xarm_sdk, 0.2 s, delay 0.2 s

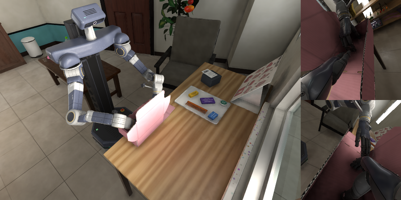R 562 -139 797, 1 1 -100, 12 99 2, 85, tips 15 -3 124, 21 96 125, 4 97 125, -12 98 122, -27 96 106. L 542 39 792, 8 -11 -99, -56 82 -14, 30, tips 55 -104 74, 27 -144 96, 4 -153 102, -17 -144 98, -39 -122 86. Base. Camera 1008 -509 1621, -48 53 -70, 76 66 -2
right.set_servo_cartesian([561.5, -139.4, 796.5, 179.1, 0.6, 172.9])
right.set_gripper_position(752)
right.move_thumb(15.1, -3.1, 124.3)
right.move_index(21.0, 96.5, 125.4)
right.move_middle(4.0, 97.3, 125.2)
right.move_ring(-12.4, 97.5, 121.7)
right.move_little(-27.2, 96.4, 106.4)
left.set_servo_cartesian([542.4, 39.1, 792.3, -172.0, 0.0, -145.5])
left.set_gripper_position(263)
left.move_thumb(55.1, -103.8, 74.4)
left.move_index(27.0, -143.8, 96.5)
left.move_middle(4.2, -153.3, 102.2)
left.move_ring(-17.0, -144.0, 97.9)
left.move_little(-39.2, -122.3, 86.0)
base.move(0.0, 0.0, 0.0)

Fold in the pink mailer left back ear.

right.set_servo_cartesian([561.4, -141.0, 786.7, 179.7, 0.1, 173.0])
right.set_gripper_position(745)
right.move_thumb(13.2, -2.9, 123.8)
right.move_index(20.9, 96.7, 125.3)
right.move_middle(4.0, 96.6, 126.1)
right.move_ring(-12.4, 97.5, 121.9)
right.move_little(-27.5, 97.9, 105.7)
left.set_servo_cartesian([533.4, 82.4, 793.1, -171.9, 0.1, -151.2])
left.set_gripper_position(267)
left.move_index(27.8, -143.3, 97.1)
left.move_middle(4.1, -153.2, 101.8)
left.move_ring(-19.0, -145.5, 96.4)
left.move_little(-39.9, -122.7, 85.6)
base.move(0.0, 0.1, 0.0)
